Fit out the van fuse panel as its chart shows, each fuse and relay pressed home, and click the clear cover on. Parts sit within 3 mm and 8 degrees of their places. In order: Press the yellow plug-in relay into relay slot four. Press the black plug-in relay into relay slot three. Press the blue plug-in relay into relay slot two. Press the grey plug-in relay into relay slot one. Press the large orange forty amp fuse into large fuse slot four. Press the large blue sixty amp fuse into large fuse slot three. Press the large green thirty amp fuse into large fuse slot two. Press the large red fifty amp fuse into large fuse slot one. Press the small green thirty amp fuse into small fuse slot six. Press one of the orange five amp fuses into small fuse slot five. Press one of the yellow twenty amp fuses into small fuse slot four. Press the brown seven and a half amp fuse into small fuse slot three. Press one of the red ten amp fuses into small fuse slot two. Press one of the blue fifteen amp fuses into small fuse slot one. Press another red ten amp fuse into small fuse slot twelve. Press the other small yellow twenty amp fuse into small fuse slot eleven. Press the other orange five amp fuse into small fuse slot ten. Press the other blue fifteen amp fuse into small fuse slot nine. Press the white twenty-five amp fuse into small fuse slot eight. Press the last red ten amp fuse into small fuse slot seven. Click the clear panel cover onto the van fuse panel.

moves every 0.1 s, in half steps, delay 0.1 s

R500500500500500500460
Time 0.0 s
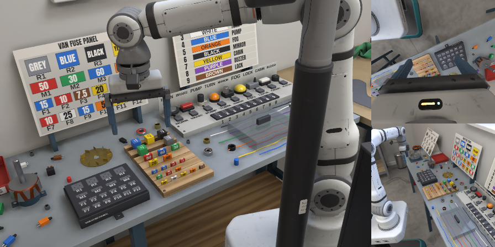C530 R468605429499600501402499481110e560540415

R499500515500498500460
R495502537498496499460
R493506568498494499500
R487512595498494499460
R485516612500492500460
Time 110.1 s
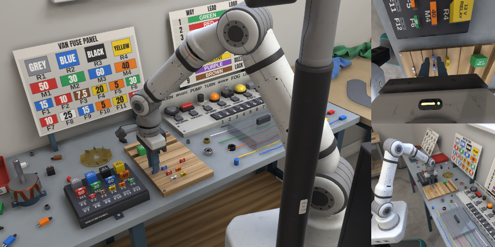C530 R465671477500600500448500586018e526554441

R500520500
R500512500
hold
hold
R500498500500500500482
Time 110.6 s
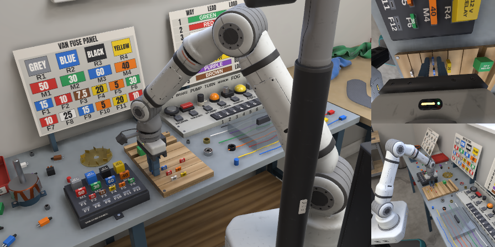C530 R465674477500600500448500586018e525555441

hold
R500500500
hold
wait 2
R500496500
R500480500
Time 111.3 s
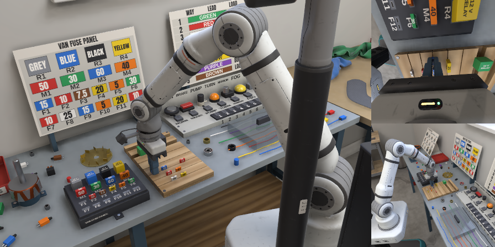C530 R465674477500600500448500585004e525555441

R497458497
R480440484
R458436468
R435446451
R420458439498500499500
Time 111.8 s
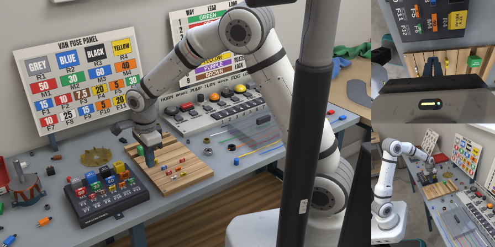C530 R460662473500600501448499586004e527552436

R412474432
R409484429
R409494429
R409500429
R410510432
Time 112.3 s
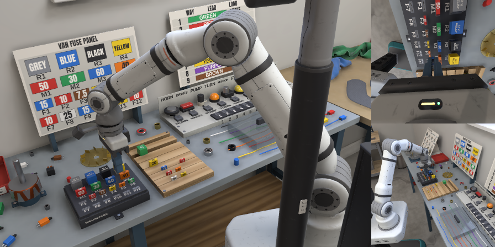C530 R438657457500600500448500586004e514559431

R414518433
R425528441
R442534454
R465534473
R483528488
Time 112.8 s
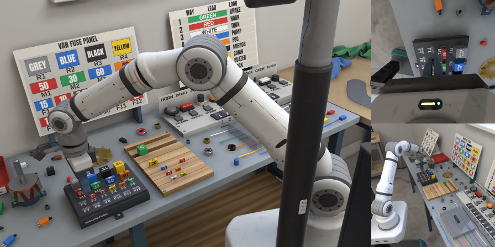C530 R419663443500600500448500586004e501569427

R495516496
hold
hold
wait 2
R501502503
R501506503
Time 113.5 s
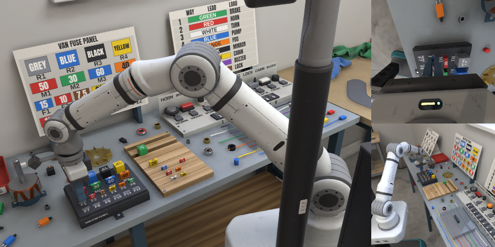C530 R417666442500600500448500586004e500570427

R499512502
R500516500
R500522500
R502530501
R502534501501500498500
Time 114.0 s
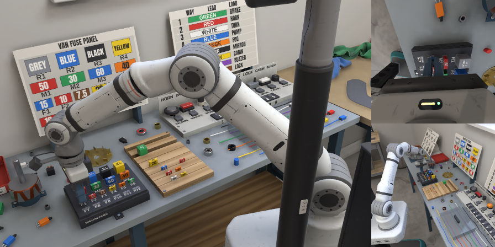C530 R417668442499600500448500586004e500571427

R502536501
R502534501
R502532501
R502518501
R502504501
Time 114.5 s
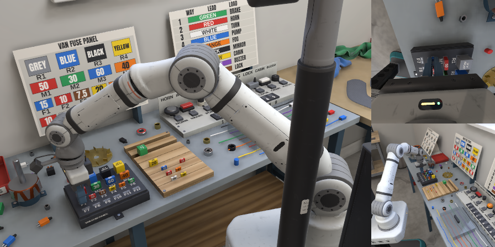C530 R417669442499600500448499586004e499571427

R502502501
hold
hold
R502500501500500500514
hold
hold
